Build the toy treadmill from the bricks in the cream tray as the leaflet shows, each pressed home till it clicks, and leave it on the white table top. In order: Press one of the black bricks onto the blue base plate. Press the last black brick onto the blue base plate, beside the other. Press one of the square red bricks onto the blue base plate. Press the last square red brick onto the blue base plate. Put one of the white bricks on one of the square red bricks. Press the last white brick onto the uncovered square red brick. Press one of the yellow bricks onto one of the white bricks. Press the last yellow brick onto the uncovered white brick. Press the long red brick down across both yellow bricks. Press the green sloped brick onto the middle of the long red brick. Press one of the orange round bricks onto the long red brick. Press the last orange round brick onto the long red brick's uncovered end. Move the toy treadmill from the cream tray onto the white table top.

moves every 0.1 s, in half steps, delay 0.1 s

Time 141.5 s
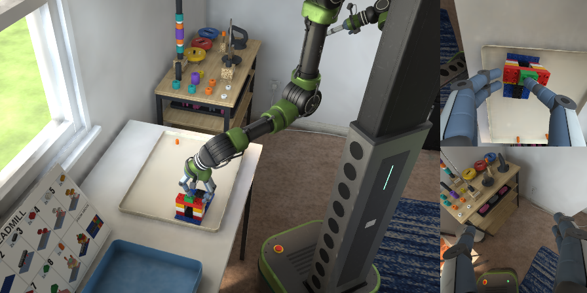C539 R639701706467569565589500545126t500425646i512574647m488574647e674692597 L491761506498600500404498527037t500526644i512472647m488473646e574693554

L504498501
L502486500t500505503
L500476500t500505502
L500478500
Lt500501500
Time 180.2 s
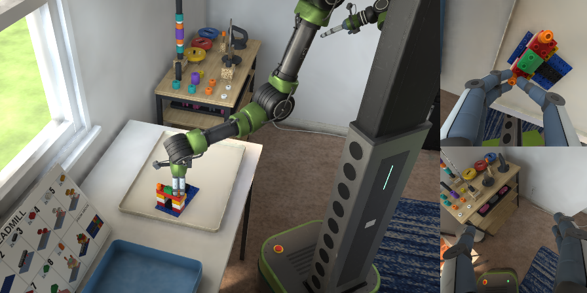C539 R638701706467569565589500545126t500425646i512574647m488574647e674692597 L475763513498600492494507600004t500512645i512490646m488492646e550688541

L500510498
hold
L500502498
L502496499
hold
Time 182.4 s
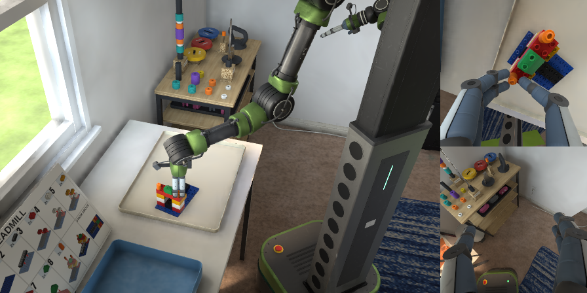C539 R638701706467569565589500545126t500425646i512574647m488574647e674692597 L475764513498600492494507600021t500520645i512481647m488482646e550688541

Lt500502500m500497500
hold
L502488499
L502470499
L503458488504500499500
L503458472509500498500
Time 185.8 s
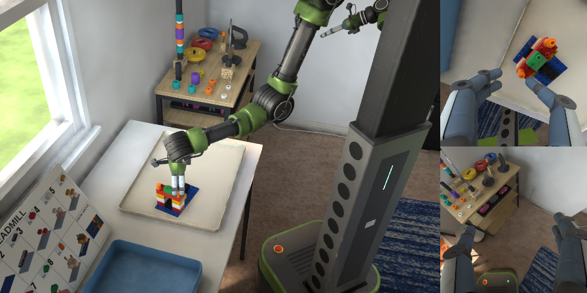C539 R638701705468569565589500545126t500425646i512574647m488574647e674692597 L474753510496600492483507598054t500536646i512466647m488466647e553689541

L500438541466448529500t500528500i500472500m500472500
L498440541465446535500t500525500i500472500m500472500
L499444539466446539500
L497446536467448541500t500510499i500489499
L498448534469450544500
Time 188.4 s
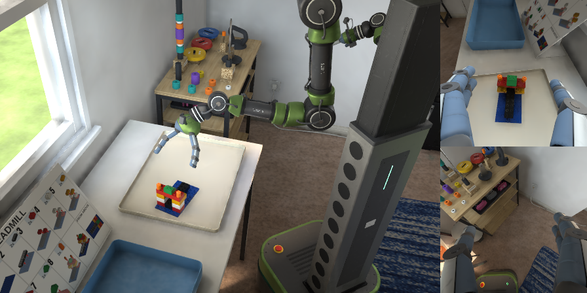C539 R639719706467569565589500545126t500425646i512574647m488574647e674709596 L471741529466564431411500545126t500572645i512429647m488429647e592707553

R500550498e500552500 L500550498e500552500
R500550498e500552500 L500550498e500552500
R500550498e500552500 L502550499e500552500
R502550499e500552500 L502550499e500552500
R502550499e500552500 L502550499e500552500
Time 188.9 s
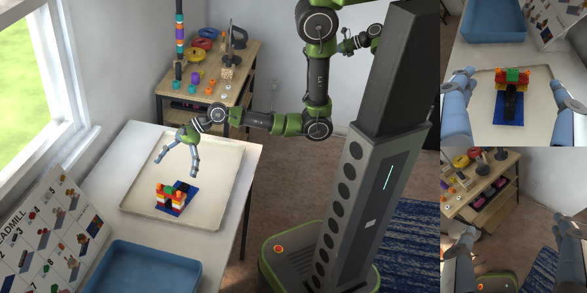C539 R638730706467569565589500545126t500425646i512574647m488574647e674720596 L471752529466564431410500545126t500572645i512429647m488429647e592719553

R502550499e500552500 L500550498e500552500
R500548498e500552500 L500550498e500552500
R500544498e500552502 L500546498e500552500
R500536498e501552504 L500536498e498550500
R500524498e499536504 L500522500e498536500
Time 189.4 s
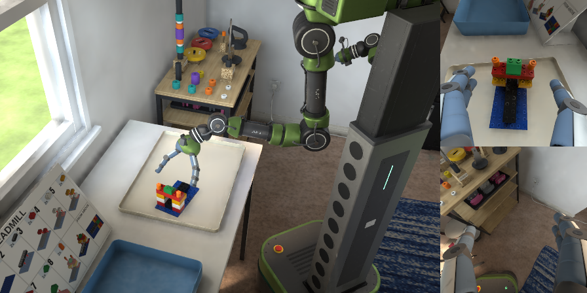C539 R638741706467569565589500545126t500425646i512574647m488574647e674731596 L471762529466564431411500545126t500572645i512429647m488429647e592730553

hold
hold
R502500499 L502502499
hold
hold
L500500498
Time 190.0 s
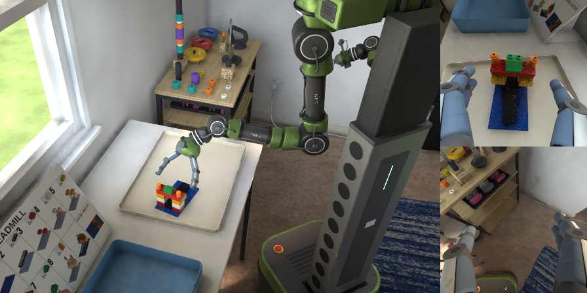C539 R638742706467569565589500545126t500425646i512574647m488574647e674734597 L471764529466564431411500545126t500572645i512429647m488429647e592732553

L498506491
L493518478502498500500
L488530466
L483538459
L482534463
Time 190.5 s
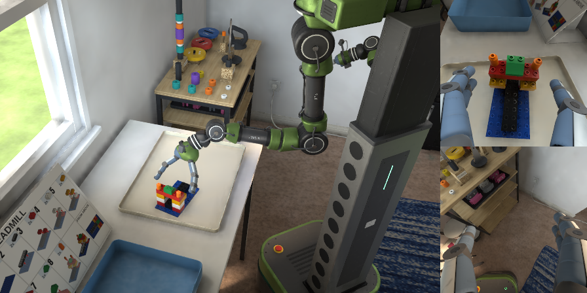C539 R639742706467569565589500545126t500425646i512574647m488574647e674734597 L469768524467564431410500544126t500572645i512429647m488429647e590733554

L485528470
L491518479
L497510487
hold
hold
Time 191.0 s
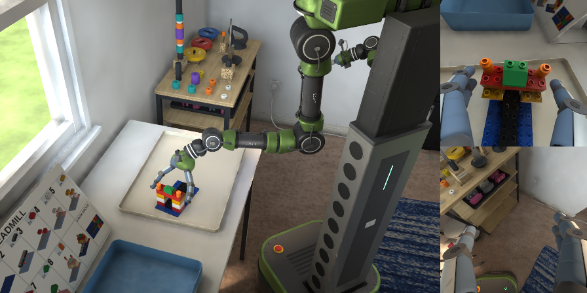C539 R638742706467569565589500545126t500425646i512574647m488574647e674734597 L467772520466564431410500544126t500572645i512429647m488429647e588733555

hold
Lt500497500i500504500m500503500
Lt500495500i500505500m500505500
Lt500495500i500505500
Lt500495500i500505500m500504500
Lt500495500i500505500m500504500
Lt500495500i500505500m500504500
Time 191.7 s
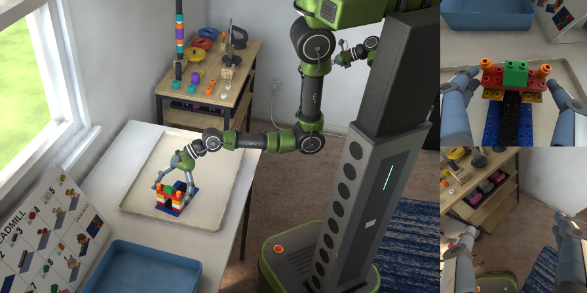C539 R638742706467569565589500545126t500425646i512574647m488574647e674734597 L467772520466564431410500544111t500565646i512437647m488436647e588733555

Lt500496500i500505500m500504500
Lt500496500i500505500m500504500
Lt500496500i500505500m500504500
Lt500496500i500505500m500504500
Lt500496500i500505500m500504500
Lt500496500i500505500m500504500
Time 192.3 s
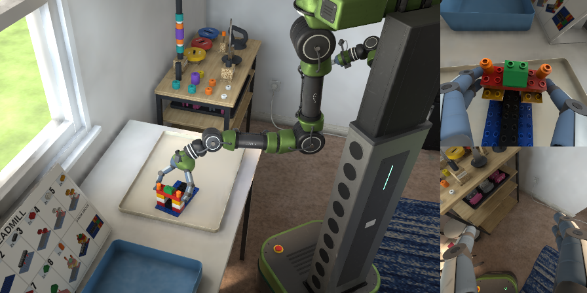C539 R638742706467569565589500545126t500425646i512574647m488574647e674734597 L467772520466564431410500544095t500557646i512446647m488444647e588733555

Lt500495500i500505500m500504500
Lt500501500i500499500m500504500
Lt500501500m500504500
Lt500497500i500503500m500501500
Lt500490500i500507500m500504500
Lt500485501i500511501m500507501
L500496500t500486501i500511501m500509501
L502484500500500498500t500486500i500513500m500511500
L498466500t500487500
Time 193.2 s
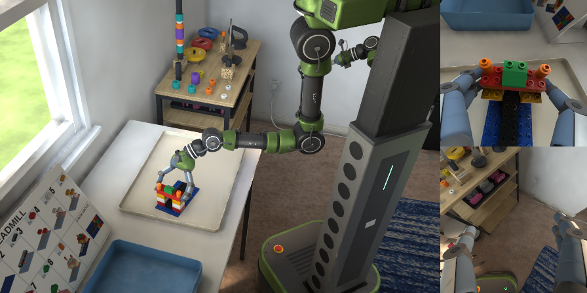C539 R638742706467569565589500545126t500425646i512574647m488574647e674734597 L467772520467564431410500544091t500554646i512446646m488446647e588733555

L480450499
L456444502
L429454505
L410472507
L400486507
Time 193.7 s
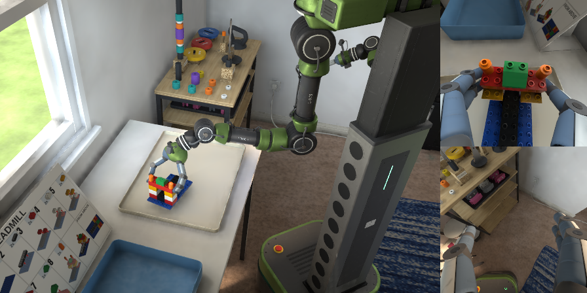C539 R639742706467569565589500545126t500425646i512574647m488574647e674734597 L456762521467565431410501544091t500554645i512447646m488447647e576734554

L398494506
L398496506
L397496508501500502500
L397496508
L397496508
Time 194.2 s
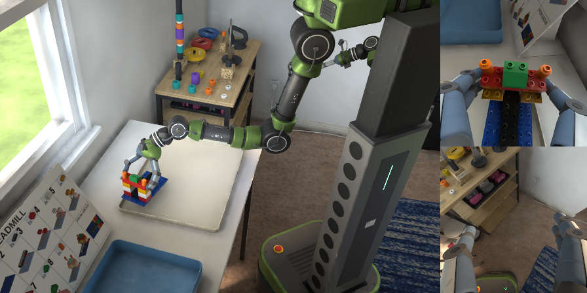C539 R638742706467569565589500545126t500425646i512574647m488574647e674734597 L433762523467564431410500543091t500554645i512447646m488447647e553731554

L397498508
L397498508
L397500508
L400502507
L408512507
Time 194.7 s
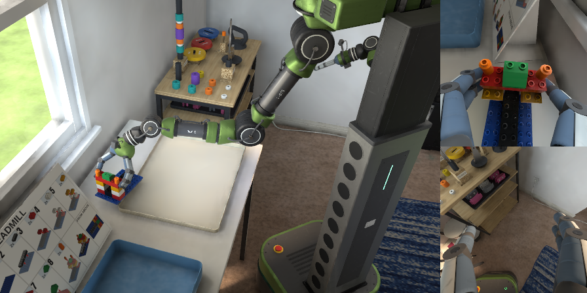C539 R638742706467569565589500545126t500425646i512574647m488574647e674734597 L410763524467564431410500543091t500554645i512447646m488447647e530723555

L418522507
L445532505
L472534504
L493526502
hold
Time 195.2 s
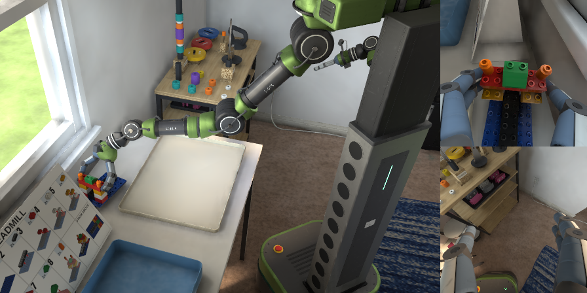C539 R638742706467569565589500545126t500425646i512574647m488574647e674734597 L398769525467564431410500543091t500554645i512447646m488447647e517714555

hold
hold
hold
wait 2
L505496497
hold
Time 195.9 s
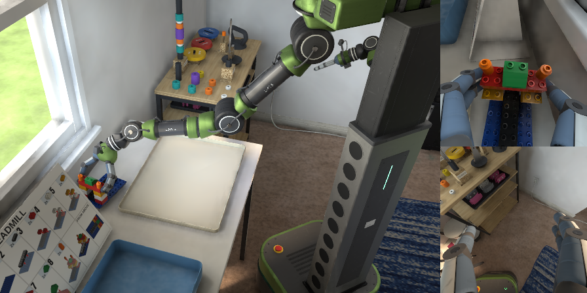C539 R638742706467569565589500545126t500425646i512574647m488574647e674734597 L398770525467565431410500544091t500554645i512447646m488447647e517714555

hold
hold
L502502499502500500500
L501508496504500499500
L501510496
L501510496504500499500
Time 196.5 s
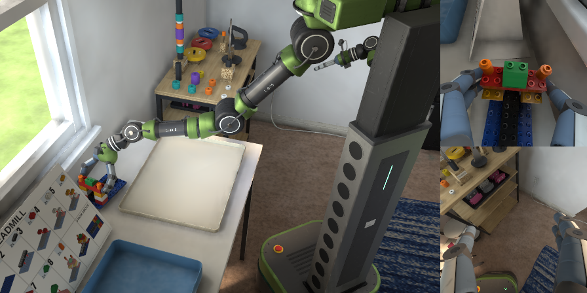C539 R638742706467569565589500545126t500425646i512574647m488574647e674734597 L398771525467566432410500544091t500554645i512447646m488447647e516713555

L502508499
L502506499
hold
hold
hold
